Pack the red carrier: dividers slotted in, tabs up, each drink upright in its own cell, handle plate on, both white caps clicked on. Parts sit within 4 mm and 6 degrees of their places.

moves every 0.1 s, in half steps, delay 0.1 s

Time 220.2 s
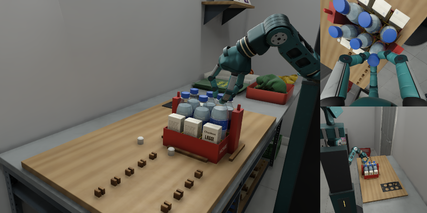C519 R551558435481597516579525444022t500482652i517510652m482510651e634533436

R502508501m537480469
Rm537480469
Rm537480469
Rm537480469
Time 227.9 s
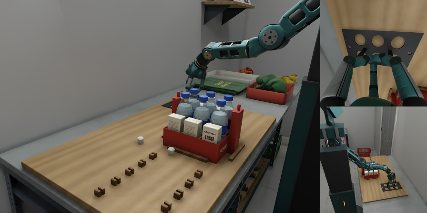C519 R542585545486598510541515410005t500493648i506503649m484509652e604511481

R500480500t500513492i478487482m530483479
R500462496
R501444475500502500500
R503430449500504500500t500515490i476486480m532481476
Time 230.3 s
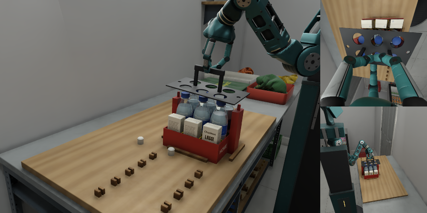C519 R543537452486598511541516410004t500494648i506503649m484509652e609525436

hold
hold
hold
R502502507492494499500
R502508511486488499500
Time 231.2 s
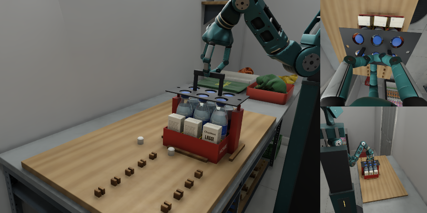C519 R543541453486599502546508412004t500494647i506503649m484509652e611526439

R501518498
R501518498
R500512500
hold
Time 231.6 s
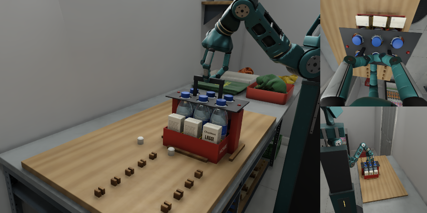C519 R543545453486599502546508412004t500494647i506503649m484509652e614527439

hold
hold
R500506500
R500514500
R502512501
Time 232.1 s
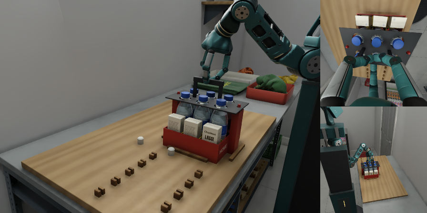C519 R543547453486599502546508412004t500494647i506503649m484509652e614528439

R500504500
hold
R501502498
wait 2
Rt500517488i473484475m537479471
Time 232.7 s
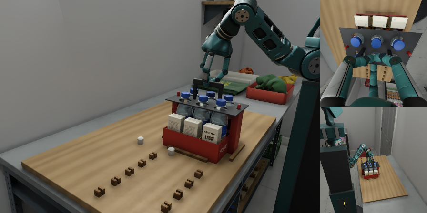C519 R543548453486599502546508412004t500494648i506503649m484510652e615528439

Rt500503497i488493490m522487486
Rt500486503i509505500m502499497
Rt500480505i517510503m494504500
R500502500t500479505i519511504m493504500
Rt500487503i516509504m492504501
Rt500497501i506503502m497502501
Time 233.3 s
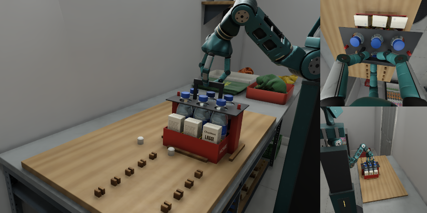C519 R543548453486599502546508412034t500473652i521512652m478513652e615528439

Rt500501500i500500501
R500488500t500503500i498499500m501499500
R499468502
R493458519500496500500
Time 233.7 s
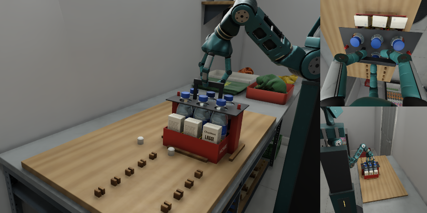C519 R543546453486599502546508412038t500473653i524514653m477514653e613527439

R483462549501492496500
R475472574502490494500
R472484588500488494500
R472492588500486494500
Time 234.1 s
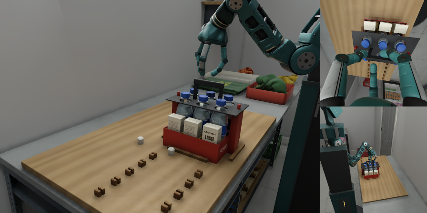C519 R539539464489599502552507415037t500474653i524514653m477513653e605523446

R474494578500486494500
R483496554501490496500
R493498523
R499498504
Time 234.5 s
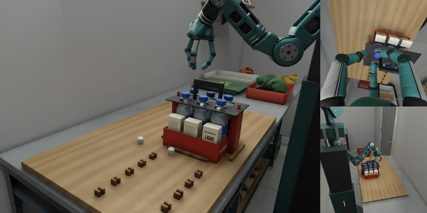C519 R535538478493600501559505419037t500474653i524514653m477513653e601520452

R501498498
hold
B502500500
B510500499
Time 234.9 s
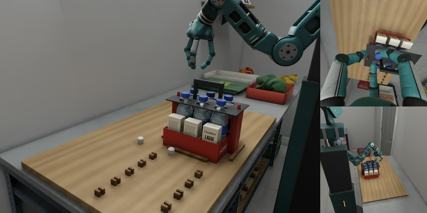C519 R535538479493600501559506419037t500474653i524514653m477513653e601520452

B520500498
B531500496
B540500495
B549500494
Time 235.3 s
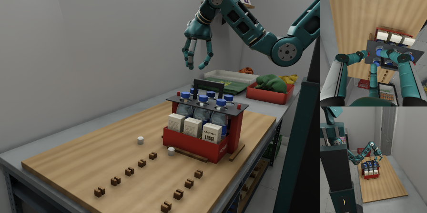C519 R530538472492600501558505419037t500474653i524514653m477513653e595520442

B555500492
B561499491
B565499491
B567499493
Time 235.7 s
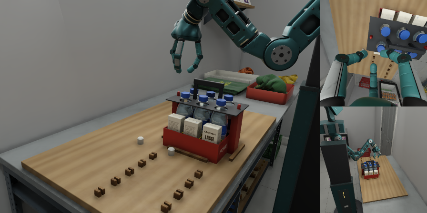C519 R517538454493600502556506417037t500474653i524514653m477513653e580520422

B567500493
B566500493
B563500492
B558499492
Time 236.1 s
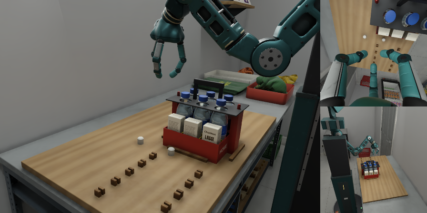C519 R500538432493600502555506416037t500474653i524514653m477513653e564520399

B551500493
B543500496
B534500496
B525500496
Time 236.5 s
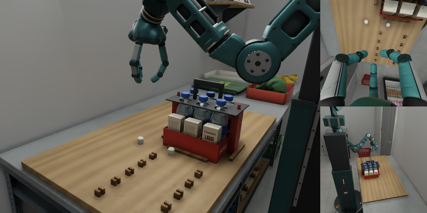C519 R488538417493600502553506415037t500474653i524514653m477513653e552520385

B514500499
hold
hold
R505530526498498499500 B500500500
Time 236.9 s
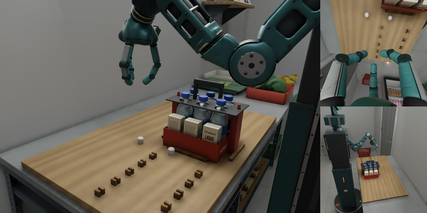C519 R485538413493600502553506415037t500474653i524514653m477513653e550520382

R503564542499496497500
R500584549500494496500
R499590553501492496500
R502592556501492498500
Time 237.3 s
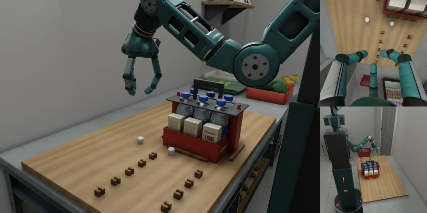C519 R486552422496600501556503417036t500474653i524514653m477513653e554522385

R505592560499494497500
R505592560499494497500
R503590559501492498500
R502590556501492498500
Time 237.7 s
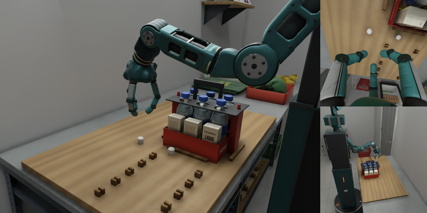C519 R487572435499600500560501420036t500474653i524514653m477513653e555521390

R501586552500492500500
R502570539500494500500
R501550524502496501500
R499526513
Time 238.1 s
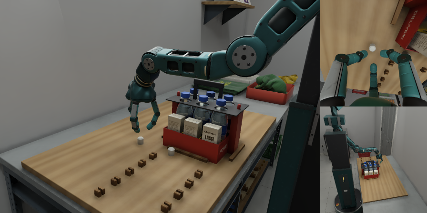C519 R487589445500600499564499423036t500474653i524514653m477513653e552517396

R500510504
hold
hold
hold
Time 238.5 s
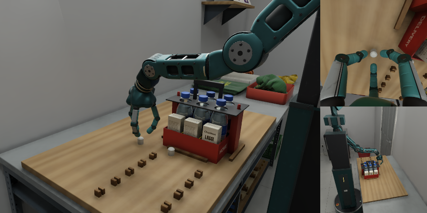C519 R487591446500600500564500424036t500474653i524514653m477513653e552517397

R499520497
R498538495
R498540495
R497530497
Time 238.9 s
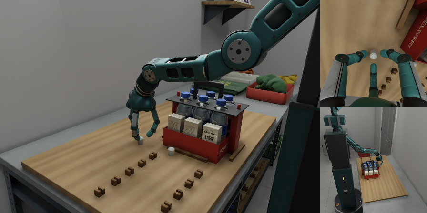C519 R487596445500600500564500424036t500474653i524514653m477513653e549514398

R499516497
hold
hold
hold
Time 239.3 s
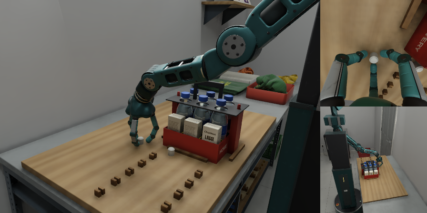C519 R486599445500600500564500424036t500474653i524514653m477513653e548513399

Rt500506500i495497500m504497500
hold
Rt500506500i495497500m504497500
Rt500506500i494497500m505497500
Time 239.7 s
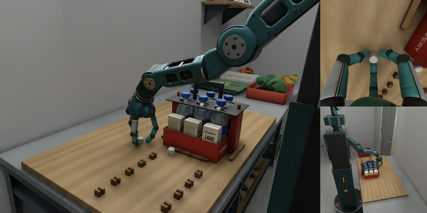C519 R486599445500600500564500424028t500479653i520511653m480511653e548513399

Rt500506500i494497500
Rt500506500i494497500m505497500
Rt500501499i498499499m505497499
Rt500507496i490494494m509495495
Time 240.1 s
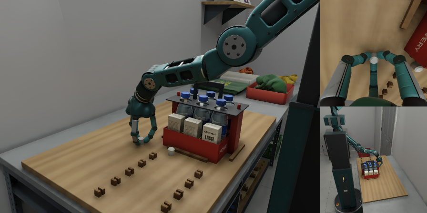C519 R486599445500600500564500424018t500484654i516509654m484509653e548513399

Rt500520489i475485483m523487485
Rt500525485i469482477m528484478
R500490500t500524486m527484480
R500472500
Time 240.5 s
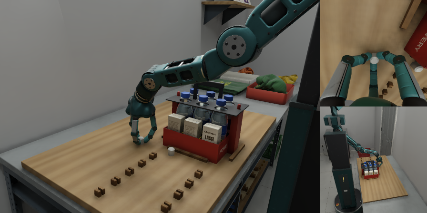C519 R486599445500600500564500424014t500486652i515509652m487508651e548514398

R509452499500502500500t500522487m526485482
R524434499500504500500
R538422496500506500500t500525484i466480473m529483478
R552416492499510497500t500528482i464479469m532482474
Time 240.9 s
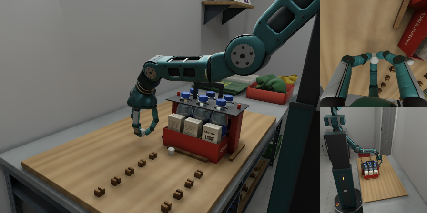C519 R490587445499600500563501422014t500486652i515509652m487508651e557521394

R563416492499514497500t500530479i461477465m535480470
R568418492498514499500
R575424490498516499500
R583434490499520497500
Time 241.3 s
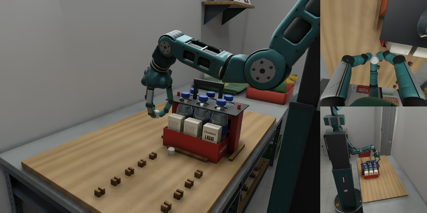C519 R503569443499600500555501417013t500487651i515509652m487508651e567527389

R588442489499522497500
R590444490499522497500
R592444489499524497500
R592446489499526497500
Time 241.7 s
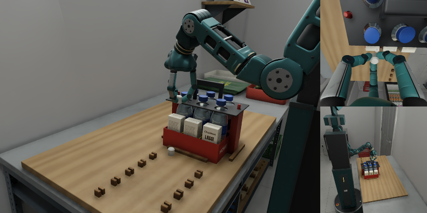C519 R522556440499600500541501409013t500487651i515509652m487508651e575530386

R592446489499528497500
R592446491499528497500
R594452489498530499500
R597468488498534499500i461477464m535481471
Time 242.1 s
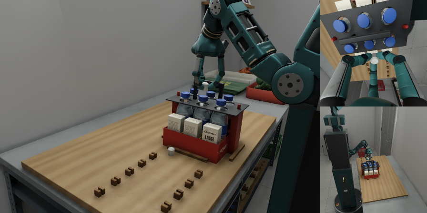C519 R542545438499600500522501402013t500487651i515509652m487508651e580531384

R592494489499534497500t501529480i461477464m535481471
R581534491499532497500i461477464m535481471
R565560493499526497500t501529480i461476464m535481471
R543558495499518497500t501528481i462477465m534482472
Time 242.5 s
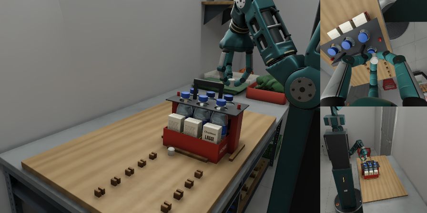C519 R560547436499600500498500400013t500487651i515509652m487508651e589534376

R525542497501510498500t501528482i462477466m534483473
R511522500t501528481i462477465m534482472
Rt501523486i467480473m528486480
Rt501521488i469481477m526488483
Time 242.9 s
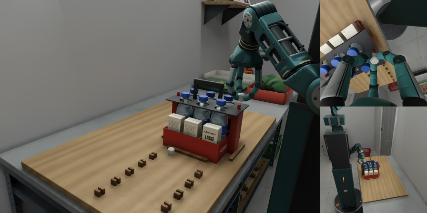C519 R565554435499600500492500400013t500487651i515509652m487508651e593534372

Rt501521488m526488483
Rt501521488i469481476m526488483
Rt501521488m526488483
R500502500499502497500t501521487i469481476m526488482
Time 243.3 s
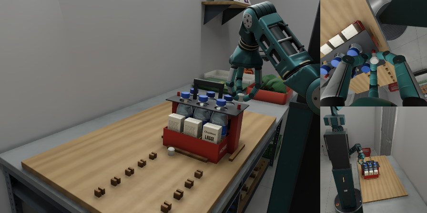C519 R565554435500600500492500400014t500487652i515509652m487508651e593534372

R497510501498500493500t501521487i469481476m526488482
R497516503498500493500t501521488m526488483
R497516503500500496500t501521488i469481476m526488483
R499512502t501521488i469481476m527488483
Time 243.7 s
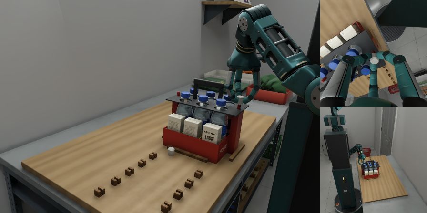C519 R565557436504600499491499400014t500487652i515509652m487508651e592534372

R501512498t501521488i469481476m527488483
R501512498t501521488i469481476m527488483
R500512500t501521488i469481476m527488483
R500510500t501521488i469481476m527488483
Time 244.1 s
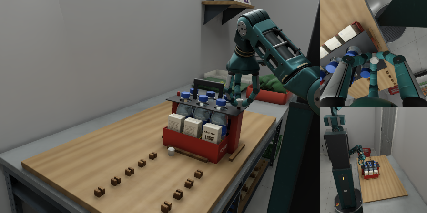C519 R565560435504600499491500400014t500487652i515509652m487508651e593534371

Rt501521488i469481476m527488483
Rt501521488i469481476m527488483
Rt501521488i469480476m527488483
Rt501521488i469480476m527488483
R500502500t501521488i469480476m527489483
R500510500t501521488i469480476m527489483
R500514500t501521488i469480475m527489483
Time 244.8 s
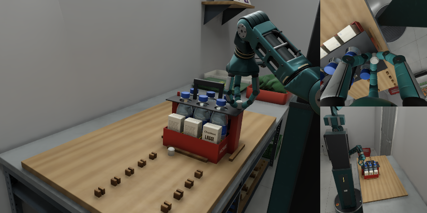C519 R565561435504600499491500400014t500487652i515509652m487508651e594534370

R500514500t501523487i467479473m528488481
R500518500t501525484i464478469m531486477
R498520499t501528481i461476464m534484473
R498522499t500530479i461478466m535480469
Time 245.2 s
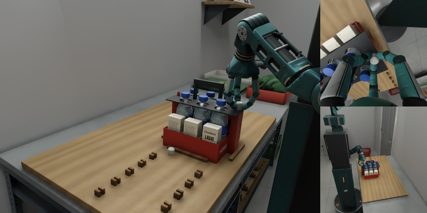C519 R565562435504600500491500400013t500487651i515508652m487508651e594534370

Rm535480470
hold
hold
R498510499
R499500497
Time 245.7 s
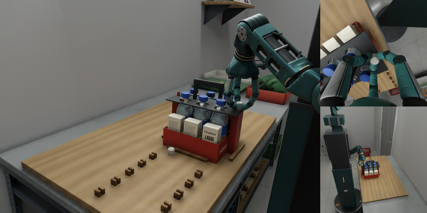C519 R565562436504600500491500400013t500488651i515509652m487507650e594534370

R500496500
R500492500
Rt500527482i463479469m533481473
Rt500528481i462478468m534481471
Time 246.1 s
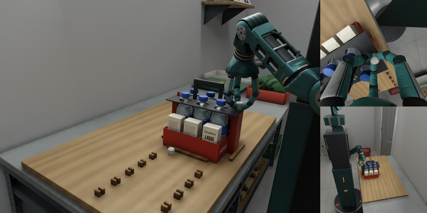C519 R565561436504600499491499400013t500487651i515509652m487507651e594534370

Rt500529480i461477466m535480469
hold
Rt500523486i468482477m528484479
Rt500508496i488493494m511494494
Rt500499500i500500501m499500500
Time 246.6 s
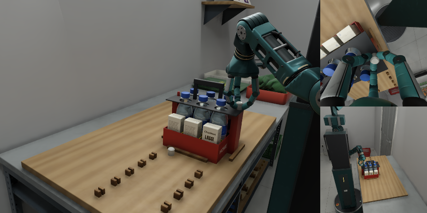C519 R565561436504600499491499400014t500487651i515509653m487508651e594534370

Rt500499500i501500500
Rt500499499i501501499m499501499
Rt500498499i501501498m499501499
Rt500494500i504502499m495503500
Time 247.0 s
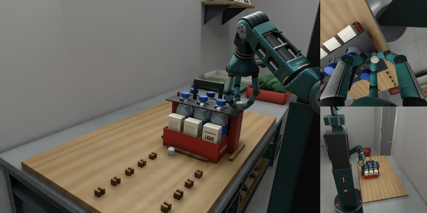C519 R565561436504600499491500400020t500484651i518510653m484509651e593534370

Rt500491501i505503499m492504501
Rm494503501
Ri502501500
R499496497
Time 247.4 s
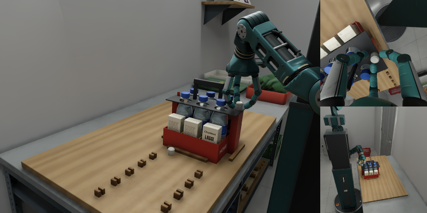C519 R565560436504600499491500400034t500475652i522513652m478513652e593534370

R498474499
R492448499500498500500
R470428495504494500500
R446424490511488498500
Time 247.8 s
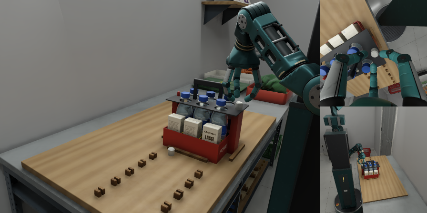C519 R562550435504600501493501400034t500475652i522513652m478513652e590534375

R422454485515484499500
R408496482517482500500
R410536484516482502500
R414562484516484504500
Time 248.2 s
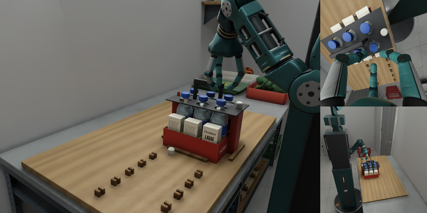C519 R544548432503599514506514401034t500475652i522513652m478513652e585533375

R419574483516488504500
R420576486515490506500
R420578486515490506500
R420580486515492506500
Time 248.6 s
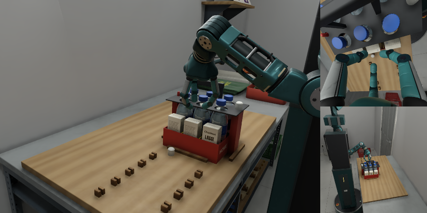C519 R526564429499597526514525404034t500475652i522513652m478513652e586534372

R430584488514494508500
R444588489510494508500
R466578493507496505500
R484558498
